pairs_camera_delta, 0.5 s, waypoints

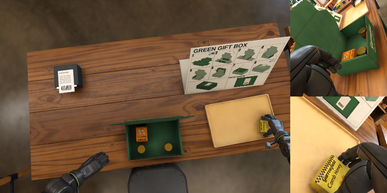R 605 150 1038, 0 16 99, 5 -99 16, 79, tips 12 -7 104, 18 85 105, 3 85 105, -10 86 102, -24 85 87. L -189 290 875, 15 5 99, -80 60 9, 52, tips 12 -7 105, 18 -72 105, 4 -72 105, -11 -72 102, -23 -74 92. Base. Camera 1851, 0 -16 -99

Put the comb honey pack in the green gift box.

R: position x=+0 y=+0 z=+2 rotation rx=+0.0 ry=+0.1 rz=+0.0 grip=-23 thumb thumb_x=+0 thumb_y=+13 thumb_z=+0 index index_x=+0 index_y=-13 index_z=+0 middle middle_x=+0 middle_y=-13 middle_z=+0 ring ring_x=+0 ring_y=-12 ring_z=+0 little little_x=+0 little_y=-7 little_z=+3 | L: position x=-1 y=+0 z=+0 rotation rx=-0.1 ry=-0.1 rz=+0.3 grip=+1 thumb thumb_x=+0 thumb_y=+0 thumb_z=+0 index index_x=+0 index_y=+0 index_z=+0 middle middle_x=+0 middle_y=+0 middle_z=+0 ring ring_x=+0 ring_y=+0 ring_z=+0 little little_x=+0 little_y=+1 little_z=+0 | base forward=+0 left=+0 turn_left=+0.0
